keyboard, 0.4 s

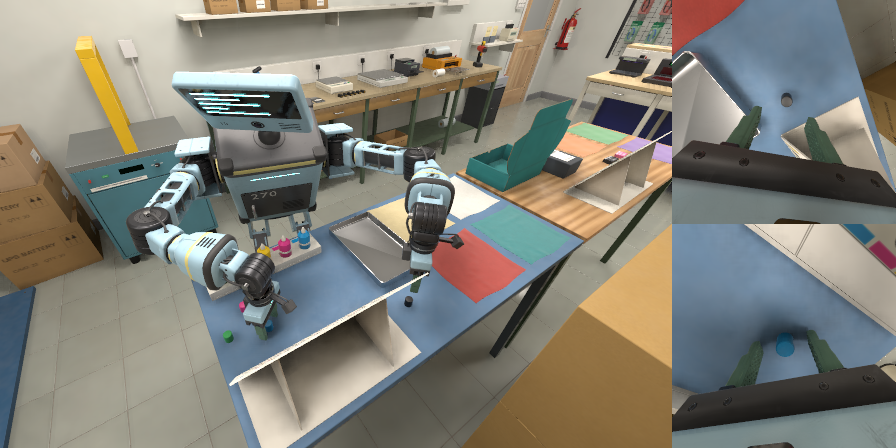R -189 722 462, -1 100 1, -23 1 -97, 61. L 211 632 544, 0 100 0, -21 0 -98, 60. Base. Camera 740, 0 63 78, 100 1 0

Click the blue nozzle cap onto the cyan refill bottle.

R> x41
